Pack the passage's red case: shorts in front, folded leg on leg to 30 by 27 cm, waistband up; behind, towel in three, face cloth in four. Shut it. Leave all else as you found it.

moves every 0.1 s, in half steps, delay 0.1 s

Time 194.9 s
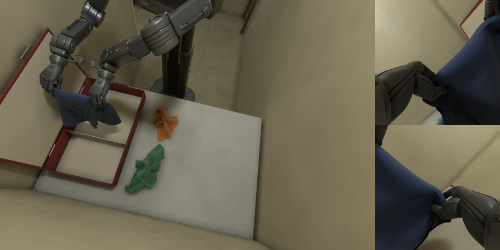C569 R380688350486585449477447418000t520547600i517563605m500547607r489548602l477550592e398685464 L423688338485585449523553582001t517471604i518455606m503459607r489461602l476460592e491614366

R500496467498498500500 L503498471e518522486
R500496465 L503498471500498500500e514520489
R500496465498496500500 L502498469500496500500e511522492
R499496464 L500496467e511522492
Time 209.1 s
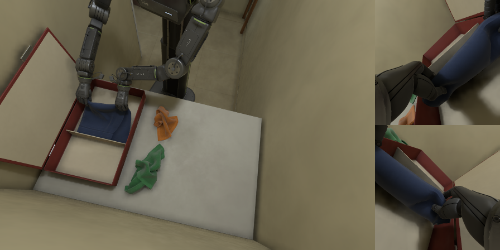C569 R387749371497598479484478404000t520548600i516563605m500547607r489548602l477550592e403689473 L431749364496598479516522596001t517471605i518456606m503459607r489461602l476460592e507681390

R505508513504502499500 L507506513
R505506513 L504506511504500501500
R507506513504500499500 L504506511
R506506511 L504508511504500499500
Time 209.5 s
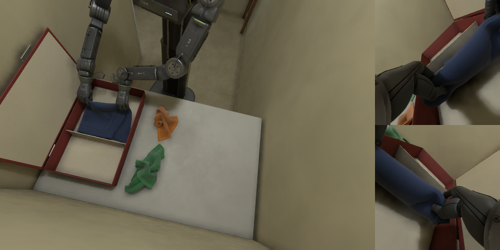C569 R387751373497598480483480403000t520548600i516563605m500547607r489548602l477550592e403689474 L432751366497598480516520597001t517471605i518456606m503459607r489461602l476460592e507682391

R504506511504500501500 L505508513
R505508513 L505508513504500499500
R505508513504500499500i501482495 L507508513
R505508513504500499500 L507508513504500499500
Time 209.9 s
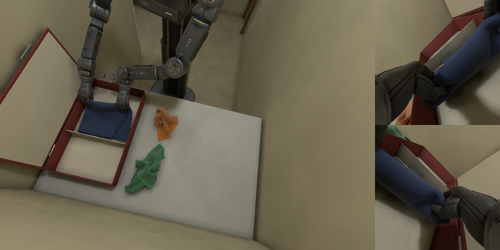C569 R387752375497598482484482403000t520548600i516563605m500547607r489548602l477550592e403689475 L432752368497598482516518597001t517471605i518456606m503459607r489461602l476460592e507683392

R505508513504500499500 L507508513504500499500
R505508513 L505508513
R505508513504500499500 L504508511504500499500
R504506511 L504508511
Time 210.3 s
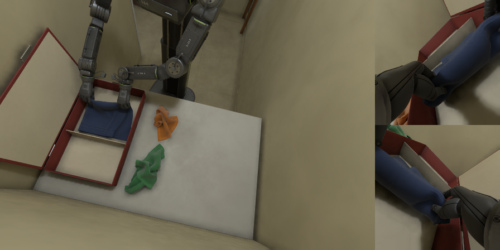C569 R388754377497599484484484403000t520548600i517563605m500547607r489548602l477550592e403689476 L432754370497599484516516597001t517471605i518456606m503459607r489461602l476460592e507683393

R504506511504500499500 L504508511504500501500
R504508511 L505508513504500501500
R504508511504500499500 L505508513
R505508513 L505508513504500499500
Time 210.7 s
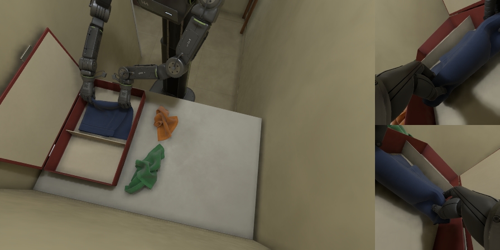C569 R388756379498599486484486402000t520548600i517563605m500547607r489548602l477550592e403689476 L433756371497599486516514598001t517471605i518456606m503459607r489461602l476460592e507684394

R505508513504500501500 L505508513
R505508513 L504508511504500499500
R504508511504502499500 L504508511
R506508511504502499500 L506508511504500499500
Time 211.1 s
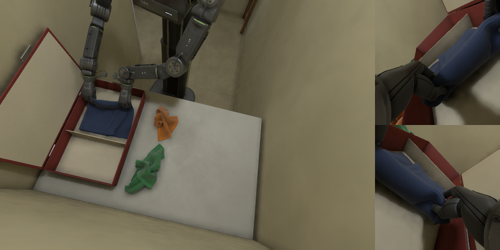C569 R388757381498599488484488402000t520548600i517563605m500547607r489548602l477550592e403689477 L433757373498599488516512598001t517471605i518456606m503459607r489461602l476460592e507684395

R506508511 L506508511504500499500
R504510511504500499500 L504510511
R504510511 L504510511504500499500
R504508511504500499500 L504510511
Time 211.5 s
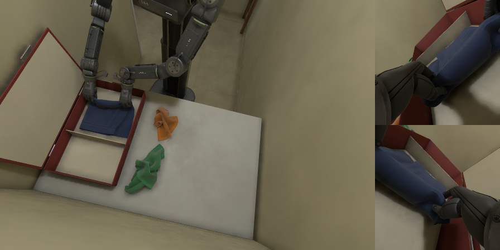C569 R389759382498599490483490402000t520548600i517563605m500547607r489548602l477550592e404689478 L433759375498599490517511598001t517471605i518456606m503459607r489461602l476460592e507685396

R504506509 L504506509
hold
hold
hold
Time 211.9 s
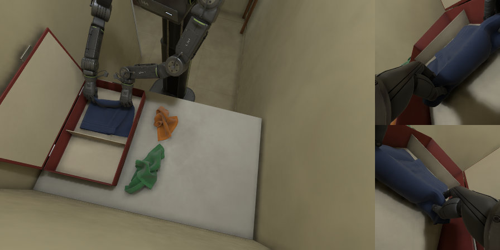C569 R389761383499600491483491402000t520548600i517563605m500547607r489548602l477550592e404689478 L434760376498600491517509598001t517471605i518456606m503459607r489461602l476460592e507685397

hold
hold
hold
R502500500
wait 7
R503500504 L505502503502500500500
R503502506 L505506507
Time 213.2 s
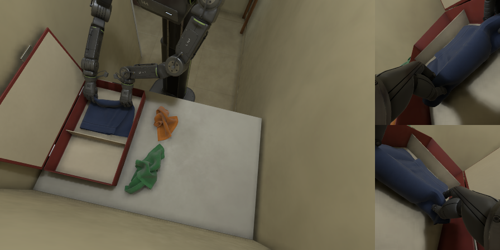C569 R389761383499600491483491402000t520548600i517563605m500547607r489548602l477550592e404689478 L434760376498600491517509598001t517472605i518456606m503459607r489461602l476460592e507685397

R502506510502500500500 L506508509504498501500
R502508512 L504510511
R503510514504500501500 L505510513504500499500
R505512513 L505512513504500499500
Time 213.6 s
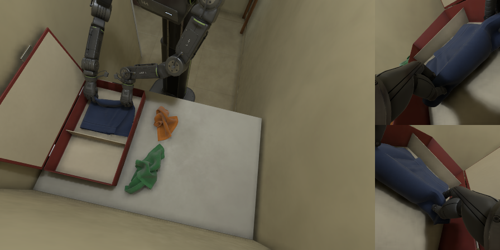C569 R389762384499600492483492402000t520548600i517563605m500547607r489548602l477550592e404689478 L434762377498600492516508598001t517472605i518456606m503459607r489461602l476460592e507686397

R505512513 L505512513504500499500
R505510513502500500500 L505512513
R504508511504500499500 L504510511504500499500
R504508511 L504508511
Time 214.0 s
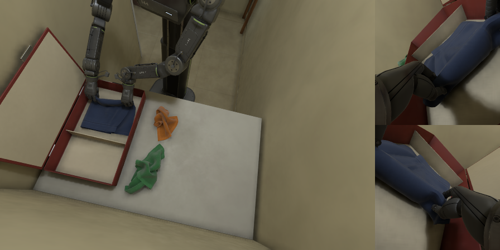C569 R389764386499600493483493402000t520547600i517563605m500547607r489548602l477550592e404689478 L434764379499600494516506599001t517472605i518456606m503459607r489461602l476460592e506686399

L505506507
hold
hold
hold
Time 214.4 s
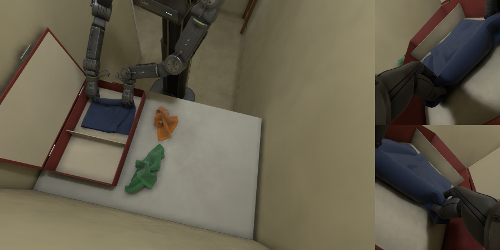C569 R390765387499600495484495401000t520548600i517563605m500547607r489548602l477550592e404689479 L435765380499600495516505599001t517472605i518456606m503459607r489461602l476460592e506686400

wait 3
Rt497517489i500485496m504489494r500503500l499502501 Lt500468483i497520490m501509494r500497501l499497501
R503498504t494493502i500497500m503503499r500512501l499510502 L503498504t497489496i500499499m499489500r498485503l496485503
Rt492466506i500511501m502523500r499522501l499522500 Lt496518501i500474501m500471501r498468502l497471501
R503498504t492458505i501516500m501529498r500524500l500522498 L503498504t496529500i500470500m500466499r500468500l501467498
R503496504t493454500i501516500m502526497l500517497 L503498504502500500500t497534499i498473498m501474498r501476498
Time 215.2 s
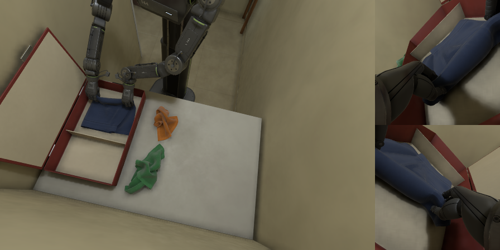C569 R390765388499600495484495402008t518538603i517564606m502555608r489559603l476561594e404689479 L435765381499600495516505599010t515472604i519449607m502448607r487446605l473446595e506686400

R503496504502500500500t498476498i501508499m501513497r501511499l501510497 Lt499518498i499484497m501486497r502488498l502488497
Rt499491498i500502499m501504499 L503496504t500505499i499493499r502494499l502494498
R503498504i500499500 Lt500499500i500498500m500498500
R503498504 L503496504
